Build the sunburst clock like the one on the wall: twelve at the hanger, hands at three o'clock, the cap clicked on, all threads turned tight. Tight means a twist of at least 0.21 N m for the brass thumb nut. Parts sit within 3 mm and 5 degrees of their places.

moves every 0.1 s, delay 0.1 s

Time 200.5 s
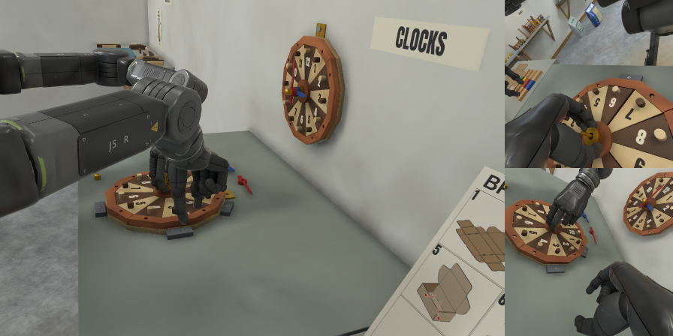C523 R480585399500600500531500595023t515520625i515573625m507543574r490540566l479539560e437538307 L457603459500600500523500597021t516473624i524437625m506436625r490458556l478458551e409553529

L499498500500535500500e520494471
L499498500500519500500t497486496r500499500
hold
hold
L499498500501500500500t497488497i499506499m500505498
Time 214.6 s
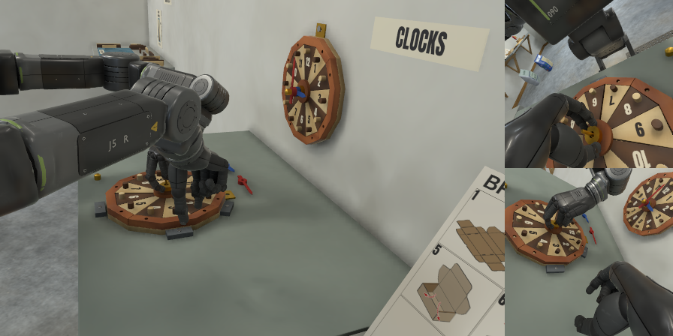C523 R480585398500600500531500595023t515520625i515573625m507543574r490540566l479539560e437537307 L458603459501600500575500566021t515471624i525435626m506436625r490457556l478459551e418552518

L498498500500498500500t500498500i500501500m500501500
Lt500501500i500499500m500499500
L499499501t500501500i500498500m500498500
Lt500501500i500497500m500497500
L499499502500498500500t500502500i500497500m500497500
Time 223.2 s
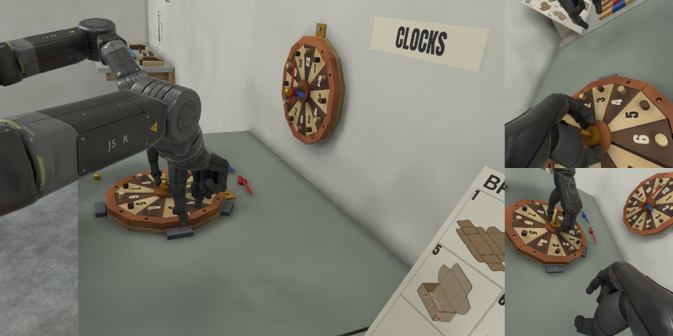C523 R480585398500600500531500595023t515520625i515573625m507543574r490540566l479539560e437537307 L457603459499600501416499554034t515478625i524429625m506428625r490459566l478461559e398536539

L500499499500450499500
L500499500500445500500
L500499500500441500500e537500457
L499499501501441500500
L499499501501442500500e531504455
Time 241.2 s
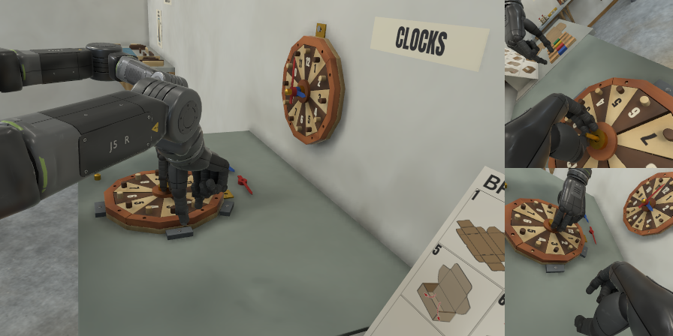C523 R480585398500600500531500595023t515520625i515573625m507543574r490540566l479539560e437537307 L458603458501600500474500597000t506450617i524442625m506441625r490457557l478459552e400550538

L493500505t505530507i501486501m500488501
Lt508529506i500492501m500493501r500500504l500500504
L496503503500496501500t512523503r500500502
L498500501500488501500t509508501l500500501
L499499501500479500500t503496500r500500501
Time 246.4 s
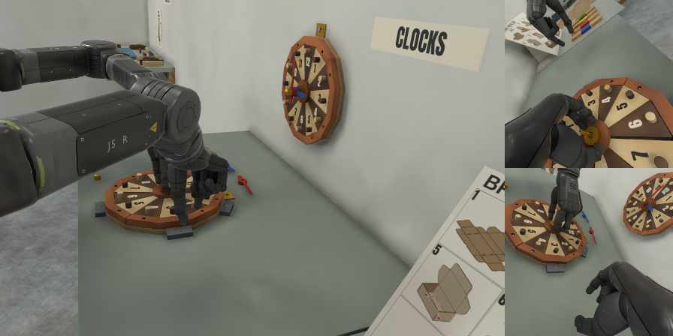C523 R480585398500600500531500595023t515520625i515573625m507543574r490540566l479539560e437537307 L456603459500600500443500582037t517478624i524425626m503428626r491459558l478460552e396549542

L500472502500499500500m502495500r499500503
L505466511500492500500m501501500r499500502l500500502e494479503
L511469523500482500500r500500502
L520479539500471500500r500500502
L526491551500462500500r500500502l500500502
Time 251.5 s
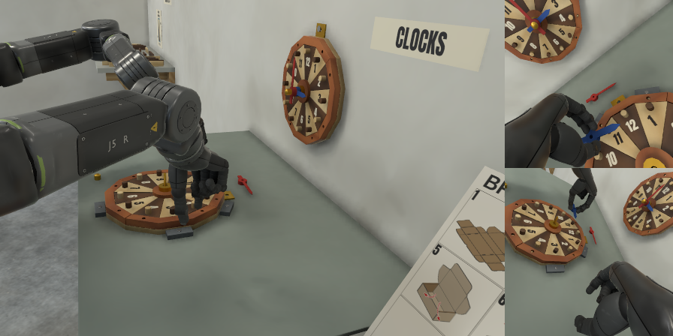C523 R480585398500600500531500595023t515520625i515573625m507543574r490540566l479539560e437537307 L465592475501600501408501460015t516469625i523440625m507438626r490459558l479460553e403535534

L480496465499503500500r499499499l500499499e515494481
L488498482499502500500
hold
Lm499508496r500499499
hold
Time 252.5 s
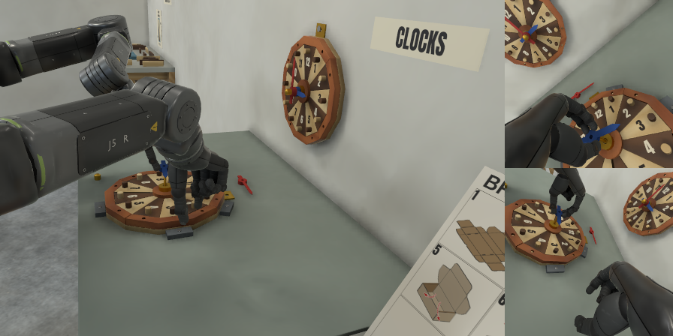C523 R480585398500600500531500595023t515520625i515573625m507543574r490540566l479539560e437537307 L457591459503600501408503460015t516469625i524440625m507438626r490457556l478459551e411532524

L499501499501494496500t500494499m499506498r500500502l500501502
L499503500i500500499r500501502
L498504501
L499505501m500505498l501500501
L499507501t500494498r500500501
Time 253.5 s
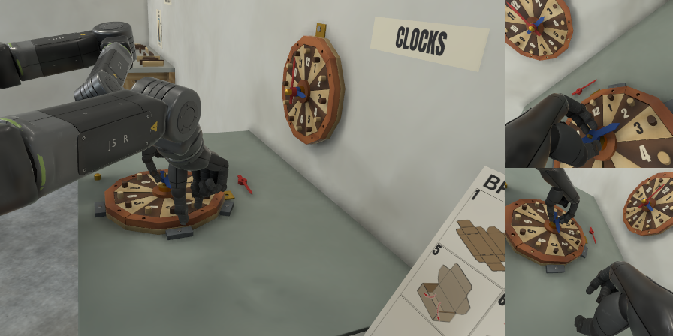C523 R480585398500600500531500595023t515520625i515573625m507543574r490540566l479539560e437537307 L457598458508600503412509453016t516469625i524440624m506438626r490458560l478459554e414536521

L499503501
hold
L499500500
hold
hold
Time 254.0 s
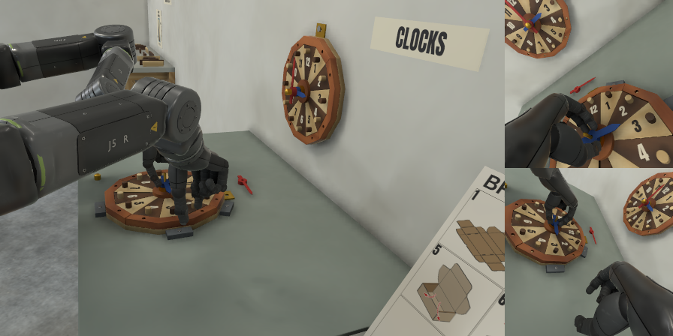C523 R480585398500600500531500595023t515520625i515573625m507543574r490540566l479539560e437537307 L457600458508600503412509453016t516470625i524440624m506438626r490459560l478459555e415538521

L499500501t500497499m500503499
Lt501500500m500501500
Lt500501500i500499500m500499500
Lt500502500i500498500m500498500
Lt500502500i500497500m500497500
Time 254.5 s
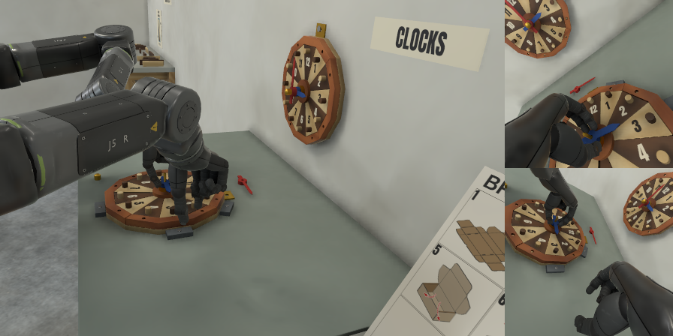C523 R480585398500600500531500595023t515520625i515573625m507543574r490540566l479539560e437537307 L457600458508600503412509453018t516471625i524440624m506437626r490459560l478459555e415538521

Lt500503500i500496500m500497500
L498496500t499507500i500490501m500491500r500500502l500500502
L499490500t499512499i500485501m500487499l501501503e499491500
L500477501t499512499i500486501m500488499r500500503l501502503e497484499
L503466503500501500500i500492500l501501503e493480504
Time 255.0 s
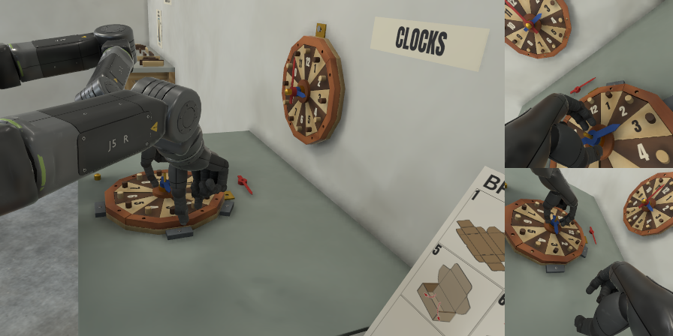C523 R480585398500600500531500595023t515520625i515573625m507543574r490540566l479539560e437537307 L457599458508600503412509453035t515478625i524429625m506428626r490459561l478460556e414537520

L514465513500504501500t500503500r500500502l500500502e487483512
L528473524500508502500r500500502e482491521
L543485535499511503500l500500501e481500524
L552494541499514503500r500501501e484507521
L557500544499515503500r500501501e489511516
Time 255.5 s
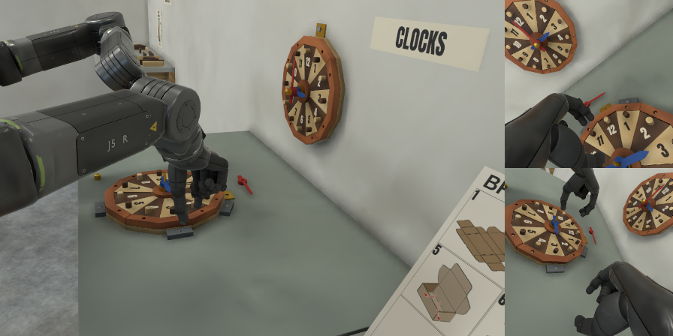C523 R480585398500600500531500595023t515520625i515573625m507543574r490540566l479539560e437537307 L467586466506600502408506461050t515486624i524421625m506421625r490459565l479461559e408530527

L557500544499515502500
L555504542499514502500
L550507539500514502500
L535517528500510501500
L519526516500506500500
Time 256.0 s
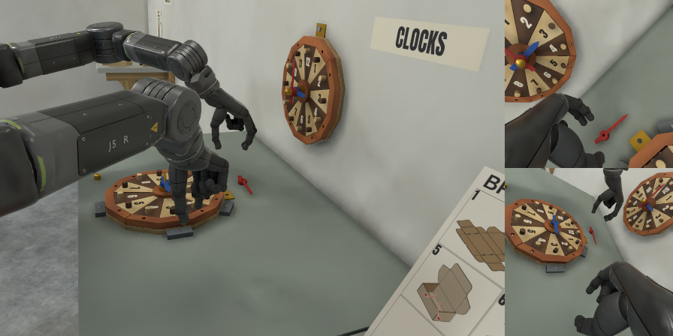C523 R480585398500600500531500595023t515520625i515573625m507543574r490540566l479539560e437537307 L493587485501600500402501483050t515486624i524421625m506421625r490460566l479461560e406537531

L507533506e503516499
L501533501e504514498
L499525499
L499515499
L499506501
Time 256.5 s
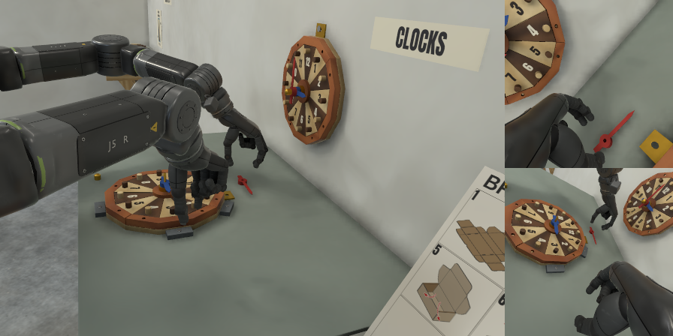C523 R480585398500600500531500595023t515520625i515573625m507543574r490540566l479539560e437537307 L500601491500600500400500490050t515486624i524421625m506421625r490460566l479461560e408545530

L498502501
hold
hold
hold
L499505500t500495500i500505500m500505500
L498512500
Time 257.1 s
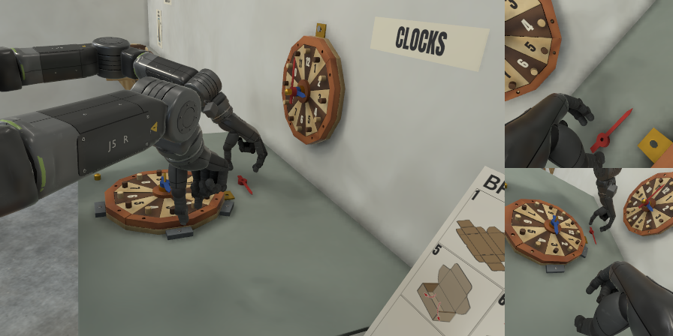C523 R480585398500600500531500595023t515520625i515573625m507543574r490540566l479539560e437537307 L500603491500600500400500490050t515486624i524421625m506421625r490460566l479461560e408546530

L498517500t500495500i500505500m500505500
L498516501500499500500t500496500i500505500m500505500
L499513501t500496500i500505500m500505500
L499509500t500496500i500505500m500505500
L499505500t500496500i500505500m500505500
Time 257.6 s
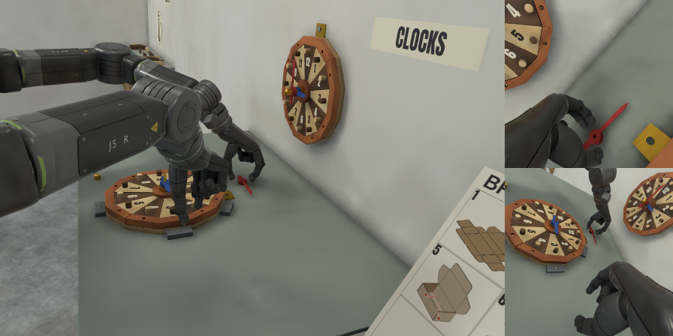C523 R480585398500600500531500595023t515520625i515573625m507543574r490540566l479539560e437537307 L500611491500600500401500489035t515479624i524429625m506429625r490460566l479461560e409550530

Lt500496500i500505500m500505500
L499500501t500496500i500505500m500505500
L499500501t500495500i500505500m500505500
Lt500495500i500505500m500505500
Lt500495500i500505500m500505500
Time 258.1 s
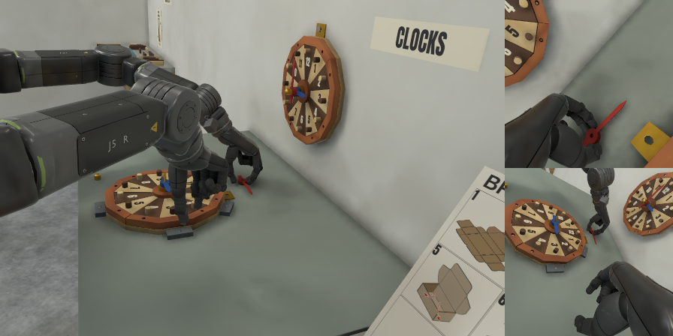C523 R480585398500600500531500595023t515520625i515573625m507543574r490540566l479539560e437537307 L500612491500600500401500489023t515474625i524436625m506436625r490460566l479461560e409551530

Lt500494500i500505500m500505500
Lt500497500i500501500m500501500
Lt500493498i499502499m500502498l500500499
L499498501t501489496i499503498m500503497r500500497l501500497
L499494501t501489497m500504498
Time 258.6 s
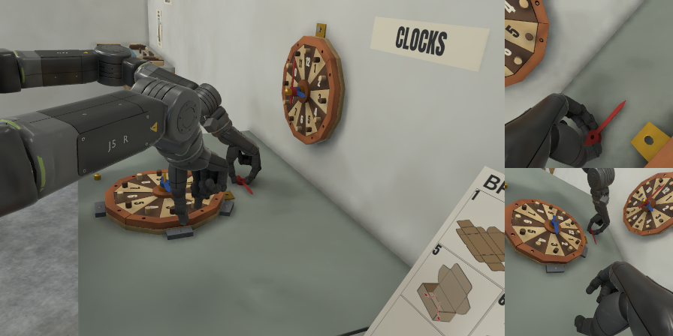C523 R480585398500600500531500595023t515520625i515573625m507543574r490540566l479539560e437537307 L500612491500600500401500489018t515473625i524440626m506440626r490460566l479461560e409551529

L499482500t500489498i499505499m500505499e499489501
L498468500t500491498i499506499r500500497l501500497e499482501
L495460498500496500500m500506498e499479500
L489461493500490500500e498477499
L478471484500479501500r500500497l500500498e502478494
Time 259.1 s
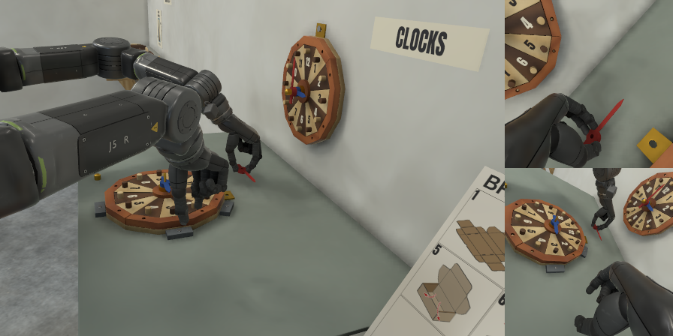C523 R480585398500600500531500595023t515520625i515573625m507543574r490540566l479539560e437537307 L500602491500600500401500488016t515471625i524440626m506440626r491460561l480461555e408545530

L466483475500466501500e508481487
L457492469500456500500e516485477
L453495467500451500500r499499498l500499498e521488469
L452494467501449500500e524491462
L451495465500448501500e524488456
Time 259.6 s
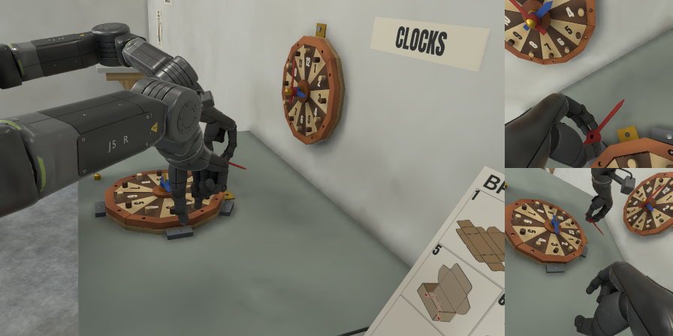C523 R480585398500600500531500595023t515520625i515573625m507543574r490540566l479539560e437537307 L484593478500600499424500435016t515471625i524440626m506440626r491460558l479461553e413536523

L451495465501449501500e520476451
Re500499501 L452495466501450501500r500499499l500499499e514466449
L458495471501456501500e507465454
L469497479500468501500e504480469
L482497489499482501500r500498499l500499500e503496486
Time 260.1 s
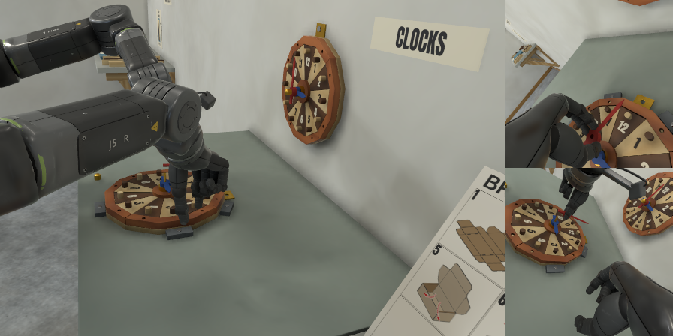C523 R480585398500600500531500595023t515520625i515573625m507543574r490540566l479539560e437537307 L461591462501600500498500400016t515471625i524440626m506440626r490459556l478459551e421524501

L492500496499492501500e503505496
L497500500
hold
hold
hold
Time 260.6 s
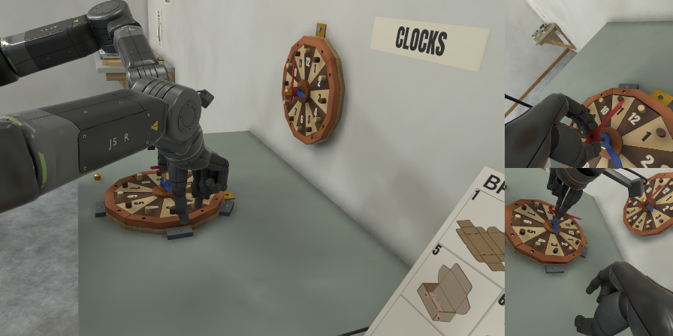C523 R480585399500600500531500595023t515520625i515573625m507543574r490540566l479539560e437536307 L457591459500600500514500401016t515471625i524440626m506440626r490457556l478458551e422523498

hold
L500501502497502502500e498496501
L501503503494504503500t500492498i499504498m500504498r500500501e496492503
L500503503495503503500i499503499l501501501e496491502
L499503502t500493499m500503499r500501502l501501502
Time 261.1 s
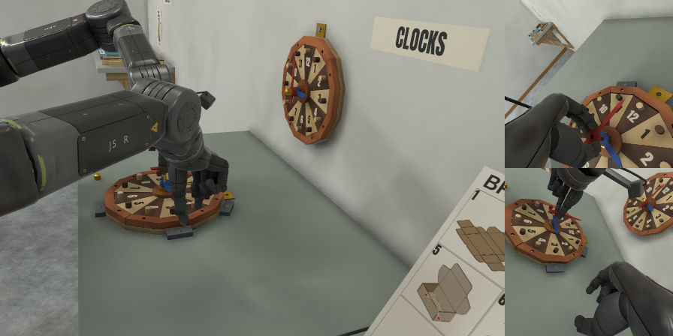C523 R480585398500600500531500595023t515520625i515573625m507543574r490540566l479539560e437537307 L457592459498600496512496401016t515471625i524440625m506440625r490457556l478458551e421522498

L499504501e500497496
L499505500t500494499r500501502
L499506500l500500501
L498510500
L499510500r500500501l500501501
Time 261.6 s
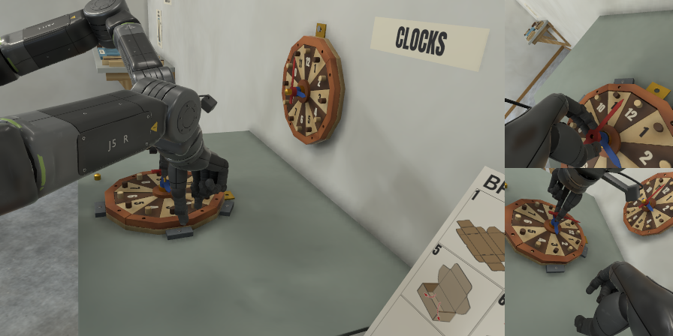C523 R480585398500600500531500595023t515520625i515573625m507543574r490540566l479539560e437537307 L457594459496600494511495401017t515471625i524440626m506439626r490458559l479459553e420521498

L499507500
L499504500
Ll501500501
Lr500500501
hold
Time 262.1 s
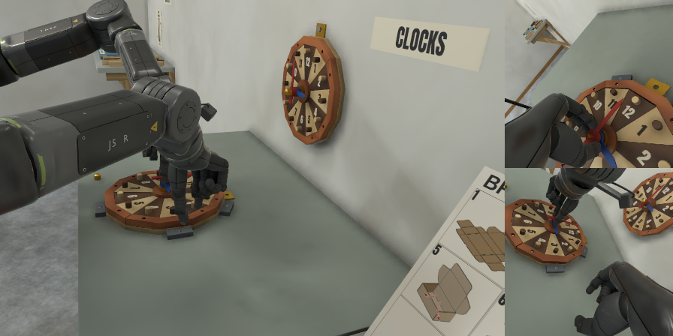C523 R480585398500600500531500595023t515520625i515573625m507543574r490540566l479539560e437537307 L457598459496600494511495401017t515471625i524440626m506439626r490458560l479460554e421523498

hold
L499499500500502500500
L499499500500503500500
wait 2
L499500500t501496499i500502499m500503499
Lt500499500i500501500m500501500
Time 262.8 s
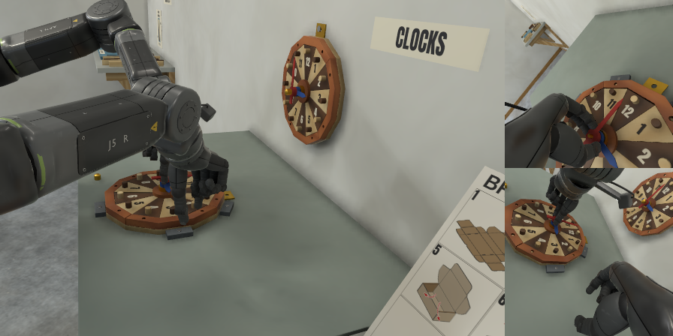C523 R480585398500600500531500595023t515520625i515573625m507543574r490540566l479539560e437537307 L457598459496600495508495400017t515471625i524440626m506439626r490458560l479460555e421523498

Lt500501500i500499500m500499500
Lt500502500m500499500
Lt500502500i500498500m500498500
Lt500503500i500498500m500498500
L498497501500501500500t500505500i500493500m500493500r500500501l500500501
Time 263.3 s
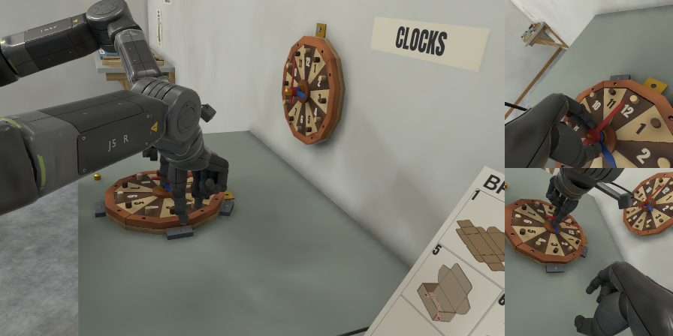C523 R480585398500600500531500595023t515520625i515573625m507543574r490540566l479539560e437537307 L457598459496600494508495400020t515473625i524438626m506437626r490458560l479460555e421523498

L498493501t500509500i499489500m500487499r500500502l500500502
L498486502500502499500t500507500i500490500l500501503
L496483502500506499500t500504499m500494499r500500502
L490487506500520500500r500500502l500501502
L484494509500534500500m500501500l500500502
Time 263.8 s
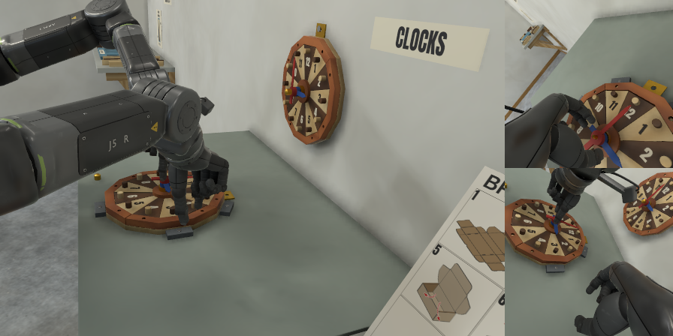C523 R480585398500600500531500595023t515520625i515573625m507543574r490540566l479539560e437537307 L457595459496600495506495400040t515481625i524427626m506425625r490458562l479461557e420520499

L479498512500544499500r500500502e480485531
L477499512500549499500r500501501
L477499513500550499500
L476500512500551500500r500501501
L476499513500551499500e461501549
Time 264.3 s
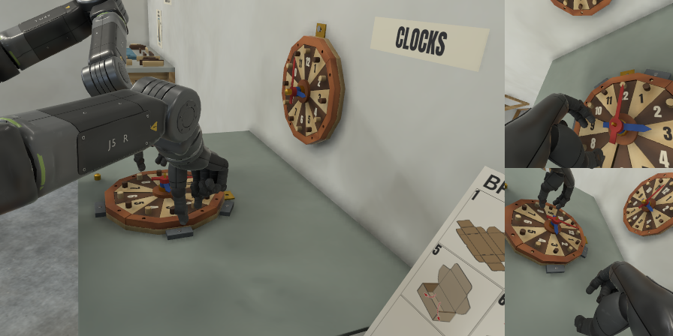C523 R480585398500600500531500595023t515520625i515573625m507543574r490540566l479539560e437537307 L447593464495600498437495423041t515481624i524426626m506425625r490459565l478461559e410515515

L476499513500551499500e454505552
L476499513500551499500e448511552
L476499513499551500500e442518550
L477500512499548500500e442518542
L480499511499545499500e446512530
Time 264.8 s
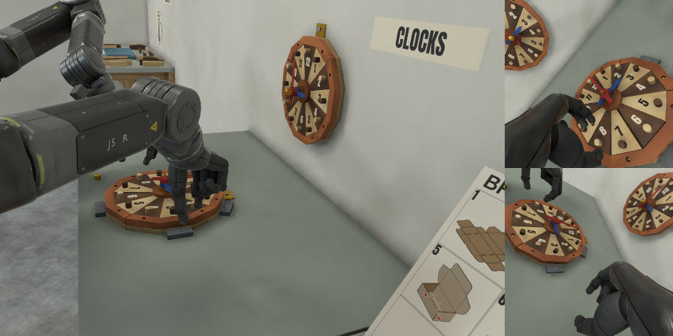C523 R480585398500600500531500595023t515520625i515573625m507543574r490540566l479539560e437537307 L436593471496600503400496500041t515481624i524426626m506425625r490459566l479461559e386518541

L482499510499542499500e453508521
L483499510499538499500
L484499509499536500500
L485499509499536500500e477523513
L484499509499537500500e484536513
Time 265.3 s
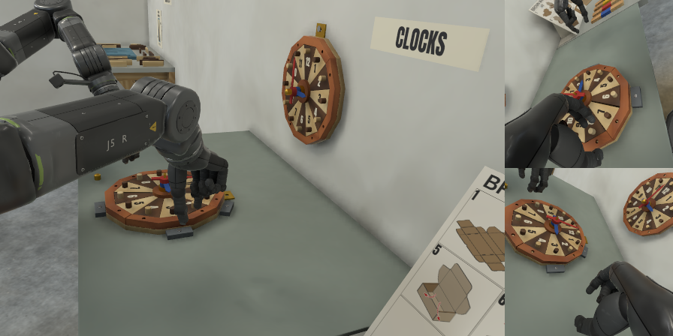C523 R480585398500600500531500595023t515520625i515573625m507543574r490540566l479539560e437537307 L427593476499600503423498564041t515481624i524426626m506425625r490459566l479461559e364524552

L483500510500538500500e490541512
L481500512500542500500e496535507
L479500512499548501500e506521502
L478500512499552501500e512512500
L478499512499552500500e518505497
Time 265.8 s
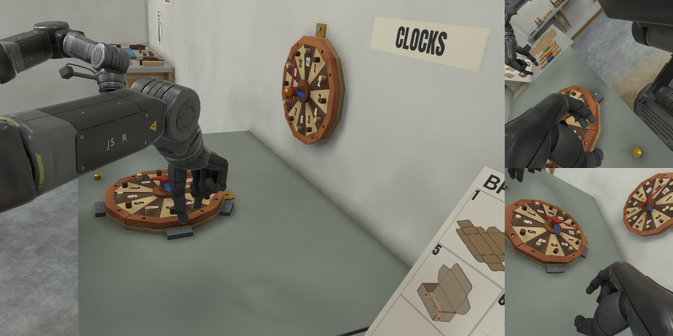C523 R480585399500600500531500595023t515520625i515573625m507543574r490540566l479539560e437537307 L418593481500600502483498598041t515481624i524426626m506425625r490459566l479461559e360540556

L478503512500550501500e520503497
L480508511500546501500e523504495
L486517508500533501500e518505496
L492525505500518501500
L496523502501507500500
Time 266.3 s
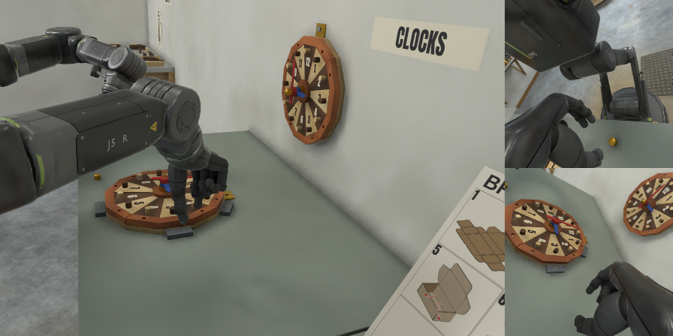C523 R480585398500600500531500595023t515520625i515573625m507543574r490540566l479539560e437537307 L408596486500600499557500582041t515481624i524426626m506425625r490459566l479461559e368543555

L498516501
L499507500
L500502500
hold
hold
